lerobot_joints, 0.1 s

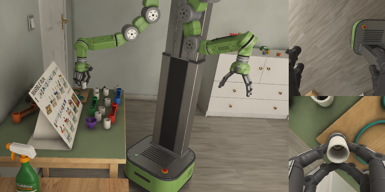R joints 36 -9 43 47 151 95 112, 402 -428 52, 1 -1 -100, 100 7 1, 26, tips 19 -19 146, 18 23 147, -18 6 142, -18 -3 141. L joints 81 -42 53 101 59 -146 68, 122 446 222, 0 0 -100, 0 -100 0, 126, tips 18 74 147, 18 -74 147, -18 -74 147, -18 74 147. Torso joints 840. Base. Camera 1406 772 688, -75 -52 -41, -60 79 9
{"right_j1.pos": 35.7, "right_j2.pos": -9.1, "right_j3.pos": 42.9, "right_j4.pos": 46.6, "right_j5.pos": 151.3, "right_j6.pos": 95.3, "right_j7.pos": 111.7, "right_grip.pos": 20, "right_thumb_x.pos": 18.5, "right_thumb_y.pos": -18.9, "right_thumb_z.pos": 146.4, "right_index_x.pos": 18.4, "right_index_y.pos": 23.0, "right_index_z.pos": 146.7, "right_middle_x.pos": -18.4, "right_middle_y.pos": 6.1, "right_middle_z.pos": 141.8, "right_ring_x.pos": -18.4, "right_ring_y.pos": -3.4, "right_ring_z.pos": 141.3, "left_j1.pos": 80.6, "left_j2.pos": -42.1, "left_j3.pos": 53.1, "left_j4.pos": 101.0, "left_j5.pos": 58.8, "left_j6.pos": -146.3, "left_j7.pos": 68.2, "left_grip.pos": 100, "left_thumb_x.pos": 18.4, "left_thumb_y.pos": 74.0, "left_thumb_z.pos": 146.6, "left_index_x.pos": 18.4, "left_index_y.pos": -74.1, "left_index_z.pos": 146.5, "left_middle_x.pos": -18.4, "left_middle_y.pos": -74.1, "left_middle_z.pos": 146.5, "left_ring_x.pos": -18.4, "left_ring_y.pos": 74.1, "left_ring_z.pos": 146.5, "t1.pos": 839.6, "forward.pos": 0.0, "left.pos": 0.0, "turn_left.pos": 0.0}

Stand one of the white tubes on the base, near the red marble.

{"right_j1.pos": 35.7, "right_j2.pos": -8.2, "right_j3.pos": 41.4, "right_j4.pos": 45.9, "right_j5.pos": 152.1, "right_j6.pos": 93.7, "right_j7.pos": 112.4, "right_grip.pos": 9, "right_thumb_x.pos": 18.4, "right_thumb_y.pos": 15.6, "right_thumb_z.pos": 127.8, "right_index_x.pos": 18.4, "right_index_y.pos": -25.9, "right_index_z.pos": 117.6, "right_middle_x.pos": -18.4, "right_middle_y.pos": -23.9, "right_middle_z.pos": 120.8, "right_ring_x.pos": -18.4, "right_ring_y.pos": 26.1, "right_ring_z.pos": 119.5, "left_j1.pos": 80.6, "left_j2.pos": -42.1, "left_j3.pos": 53.1, "left_j4.pos": 101.0, "left_j5.pos": 58.8, "left_j6.pos": -146.3, "left_j7.pos": 68.2, "left_grip.pos": 100, "left_thumb_x.pos": 18.4, "left_thumb_y.pos": 74.0, "left_thumb_z.pos": 146.6, "left_index_x.pos": 18.4, "left_index_y.pos": -74.1, "left_index_z.pos": 146.5, "left_middle_x.pos": -18.4, "left_middle_y.pos": -74.1, "left_middle_z.pos": 146.5, "left_ring_x.pos": -18.4, "left_ring_y.pos": 74.1, "left_ring_z.pos": 146.5, "t1.pos": 839.6, "forward.pos": 0.0, "left.pos": 0.0, "turn_left.pos": 0.0}
